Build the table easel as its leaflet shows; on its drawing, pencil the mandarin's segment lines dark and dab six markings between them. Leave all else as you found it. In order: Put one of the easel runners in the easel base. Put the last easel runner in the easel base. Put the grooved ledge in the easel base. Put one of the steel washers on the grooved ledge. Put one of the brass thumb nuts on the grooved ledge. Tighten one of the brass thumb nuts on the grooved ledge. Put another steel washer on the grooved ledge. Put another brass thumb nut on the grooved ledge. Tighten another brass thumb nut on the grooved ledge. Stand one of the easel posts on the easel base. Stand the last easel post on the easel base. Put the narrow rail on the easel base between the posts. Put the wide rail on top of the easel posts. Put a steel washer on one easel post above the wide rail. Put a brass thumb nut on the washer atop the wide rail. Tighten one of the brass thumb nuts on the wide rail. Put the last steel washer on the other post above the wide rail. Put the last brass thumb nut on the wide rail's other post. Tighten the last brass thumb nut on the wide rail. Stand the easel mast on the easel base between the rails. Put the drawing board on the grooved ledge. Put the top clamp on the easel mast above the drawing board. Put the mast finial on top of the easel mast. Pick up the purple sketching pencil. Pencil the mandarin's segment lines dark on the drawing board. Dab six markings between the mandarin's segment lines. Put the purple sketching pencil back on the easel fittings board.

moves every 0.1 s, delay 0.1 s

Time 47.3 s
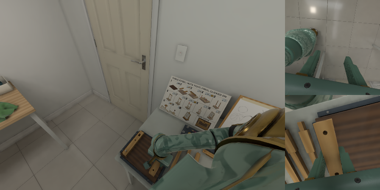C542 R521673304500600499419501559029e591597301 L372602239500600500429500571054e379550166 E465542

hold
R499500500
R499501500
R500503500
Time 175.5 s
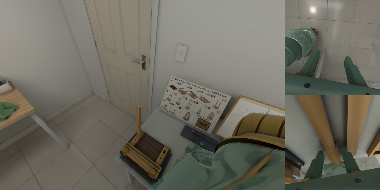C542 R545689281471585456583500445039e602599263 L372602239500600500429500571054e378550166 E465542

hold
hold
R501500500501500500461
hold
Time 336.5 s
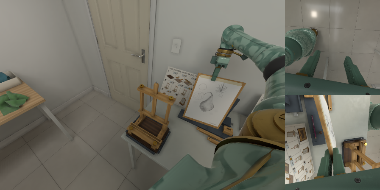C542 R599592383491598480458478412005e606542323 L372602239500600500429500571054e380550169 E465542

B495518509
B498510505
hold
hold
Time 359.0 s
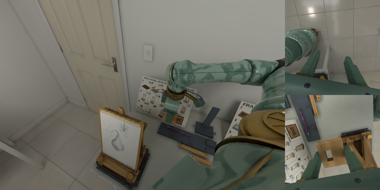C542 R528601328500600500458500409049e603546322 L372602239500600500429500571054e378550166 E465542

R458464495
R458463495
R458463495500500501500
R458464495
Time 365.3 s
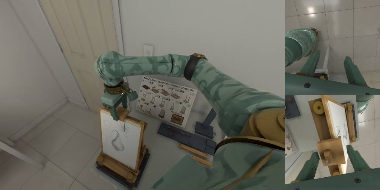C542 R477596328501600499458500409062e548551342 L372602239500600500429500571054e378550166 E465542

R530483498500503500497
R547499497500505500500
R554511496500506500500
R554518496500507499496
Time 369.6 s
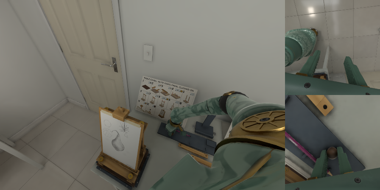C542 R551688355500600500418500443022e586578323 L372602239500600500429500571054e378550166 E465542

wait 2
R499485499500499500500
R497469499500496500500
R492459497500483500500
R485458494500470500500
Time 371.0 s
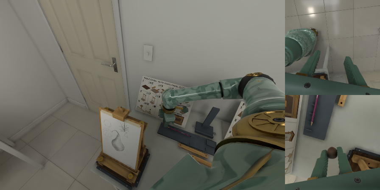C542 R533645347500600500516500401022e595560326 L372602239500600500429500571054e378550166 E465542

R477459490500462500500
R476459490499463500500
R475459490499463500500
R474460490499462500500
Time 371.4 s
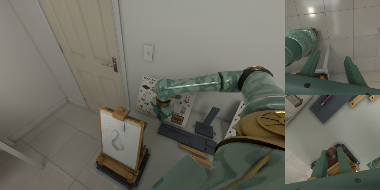C542 R523627343500600500565501424022e593555328 L372602239500600500429500571054e378550166 E465542

R473462489500462500500
R472463488500462500500
R471464488500463500500
R470466488500463499500
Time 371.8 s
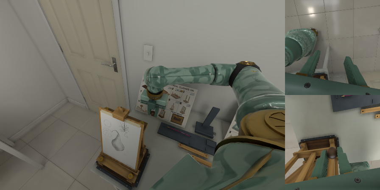C542 R511611338499600500596501471022e586553333 L372602239500600500429500571054e378550166 E465542

R468467487500463500500
R468467487499463500500
R468466487499463500500
R468467487500463500500
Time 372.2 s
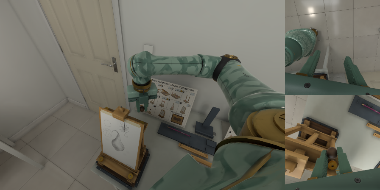C542 R498597333500600500597500525022e572550339 L372602239500600500429500571054e378550166 E465542

R468467487500463500500
R470469487500465500500
R477480490500475500500
R486492494500485501500
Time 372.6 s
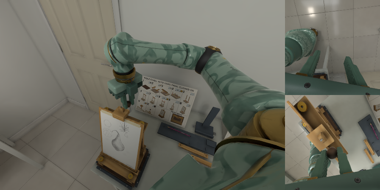C542 R485584328500600500571499570022e556544343 L372602239500600500429500571054e379550166 E465542

R493498497499493501500
R498500499500497500500
R500500499500499500500
hold
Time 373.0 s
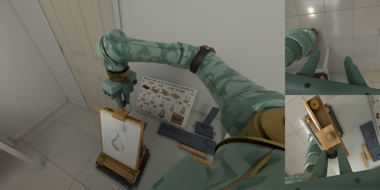C542 R482583326500600500564500577022e551544343 L372602239500600500429500571054e378550166 E465542

hold
hold
R494506506
R489511510
R490509508
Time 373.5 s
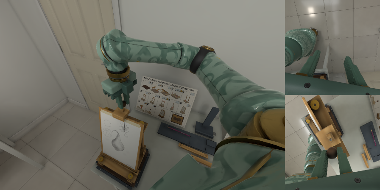C542 R481584327500600500564500577022e551545343 L372602239500600500429500571054e378550167 E465542

R495504504
hold
hold
hold
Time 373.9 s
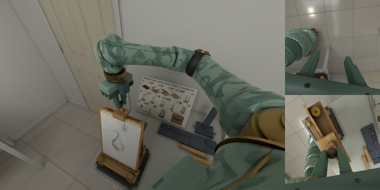C542 R479586330500600500564500577022e549547343 L372602239500600500429500571054e379550166 E465542

hold
hold
hold
hold
R500502500
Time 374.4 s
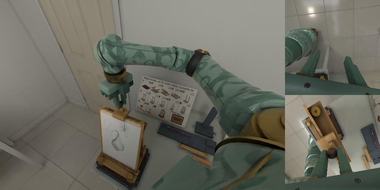C542 R479586330500600500564500577022e549547343 L372602239500600500429500571054e378550166 E465542

R500504500
R500505500
R501504499
R501504499
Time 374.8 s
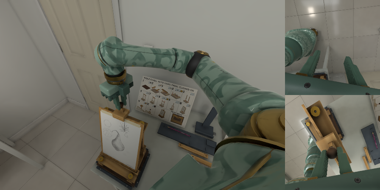C542 R479588330500600500564500577022e549548343 L372602239500600500429500571054e378550166 E465542

R500504500
R500500500
hold
hold
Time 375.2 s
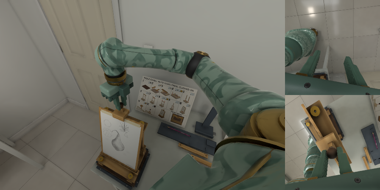C542 R479588330500600500564500577022e549549343 L372602239500600500429500571054e378550167 E465542

hold
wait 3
R501502500
R501504499
R500505499
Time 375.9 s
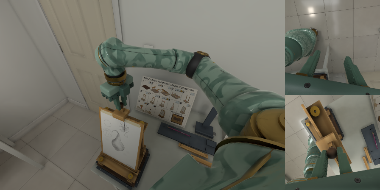C542 R479589330500600500564500577022e549549343 L372602239500600500429500571054e378550167 E465542

R500506500
R500508500
R501508500
R500499500500500500500
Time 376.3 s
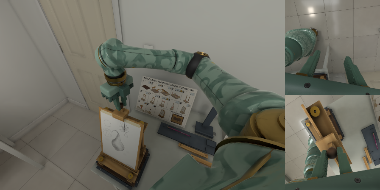C542 R478589330499600501564500577022e549549343 L372602239500600500429500571054e378550167 E465542

hold
hold
R501500500
hold
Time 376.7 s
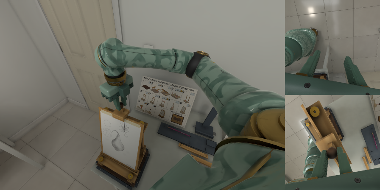C542 R479589330500600501564499577022e549548343 L372602239500600500429500571054e378550166 E465542

hold
R500500499499500500514
hold
hold
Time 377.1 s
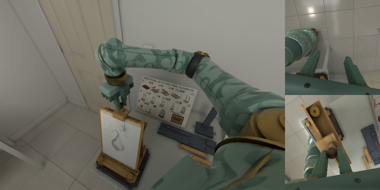C542 R479589330500600500564500577034e549549343 L372602239500600500429500571054e378550166 E465542

hold
R501495500
R501481500
R505471501500503500500
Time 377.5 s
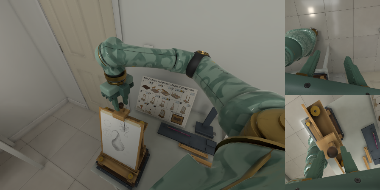C542 R479587330500600500564500577036e549548343 L372602239500600500429500571054e378550166 E465542

R519474504500513500500
R533487509500523500497
R541507512500529500500
R542524514500532499500
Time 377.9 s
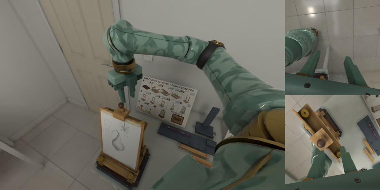C542 R488579332499600500580501560033e557540343 L372602239500600500429500571054e379550167 E465542

R538534515500534499500
R533538515500534499500
R530541515500533500500
R529543515500533500496
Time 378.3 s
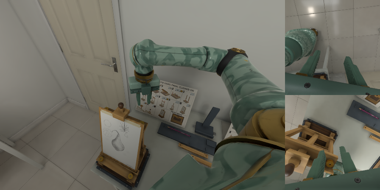C542 R503594339500600500599500515033e574545339 L372602239500600500429500571054e379550166 E465542

R529543515500533500500
R528543515500534500500
R527542515501534500500
R528542515501533500497
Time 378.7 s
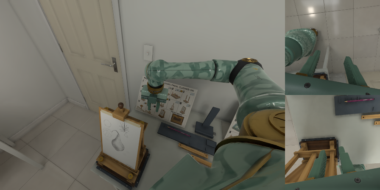C542 R515613345500600500594500466029e586551333 L372602239500600500429500571054e378550166 E465542

R528543515500533500500
R528543515500533500500
R527542515501533500500
R527542515501533500497
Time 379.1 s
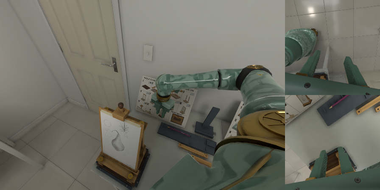C542 R527631352500600500566500425026e592555329 L372602239500600500429500571054e378550166 E465542

R527543515500534500500
R527543515500534500500
R527542515501533500500
R527542516501533500497
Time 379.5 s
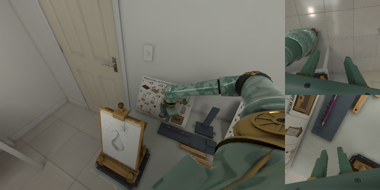C542 R538650359500600500523500403023e594559327 L372602239500600500429500571054e378550166 E465542

R527543515501533500500
R526543515501534500500
R525544514500534500500
R521542512500530501500
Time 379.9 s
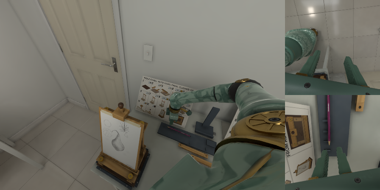C542 R550668365500600500473500404020e591566326 L372602239500600500429500571054e378550166 E465542

R512533507501519500500
R504522503501508500500
R499512500
R498505500
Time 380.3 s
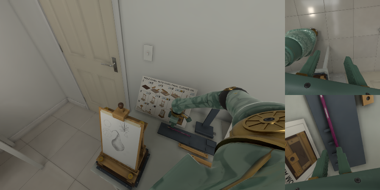C542 R555681368500600500451500413020e586574326 L372602239500600500429500571054e378550166 E465542

hold
R500500500500500500500
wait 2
R498506495500496500500
R497512490500492500500
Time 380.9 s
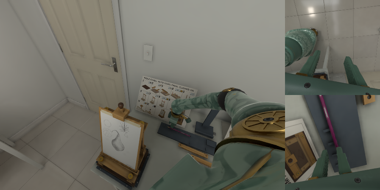C542 R555682368500600500451500413020e585575326 L372602239500600500429500571054e378550166 E465542

R497510492
R499503497
hold
hold
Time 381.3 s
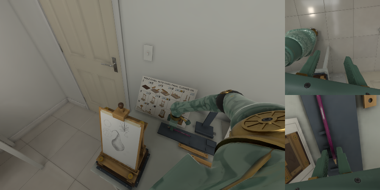C542 R554685365500600500458500409020e584577325 L372602239500600500429500571054e378550166 E465542

hold
R500502500
R500504500
R500505499
R500504500
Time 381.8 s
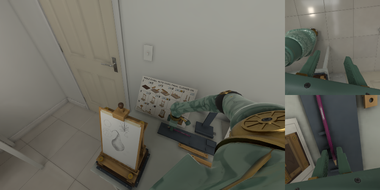C542 R554686365500600500458500409020e583578325 L372602239500600500429500571054e378550166 E465542

R500504500
R500505500
R501505500
R500500500
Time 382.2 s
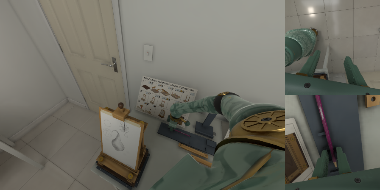C542 R554688365500600500457500410019e582580325 L372602239500600500429500571054e379550167 E465542

hold
hold
R501500500
hold
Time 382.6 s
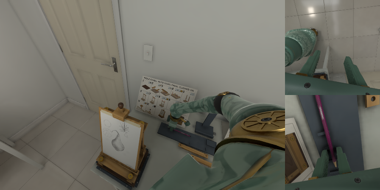C542 R554688365500600500458500409019e582579325 L372602239500600500429500571054e378550166 E465542

hold
R501500500500500500481
hold
R500499499
hold
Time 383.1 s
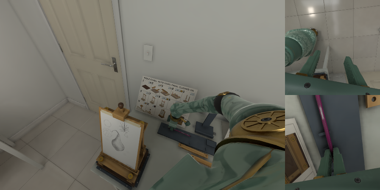C542 R554688365500600500457500410006e582579325 L372602239500600500429500571054e378550166 E465542

hold
hold
R499485499
R497470495500502500500
R491465482500507500500
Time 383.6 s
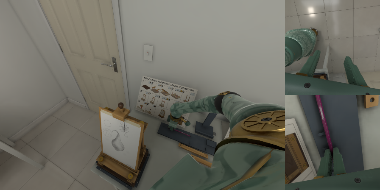C542 R554686365500600500457500410006e584578325 L372602239500600500429500571054e378550166 E465542

R483468469500512500500
R478473461500515500500
R476476459499517500500
R476478457499517500500
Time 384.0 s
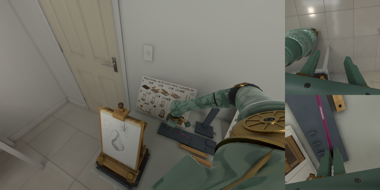C542 R548672354500600501444501417006e593568324 L372602239500600500429500571054e378550167 E465542

R476478457499516500500
R476479457500516500500
R476479457500516500500
R476479456500516501500
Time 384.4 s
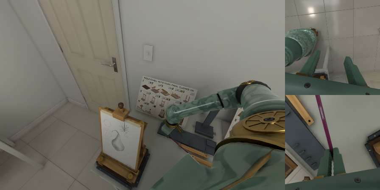C542 R538663336500600501426501433006e595566323 L372602239500600500429500571054e378550166 E465542

R476479457499516501500
R476479457499516500500
R476479458500516500500
R476479458500516500500e480514507
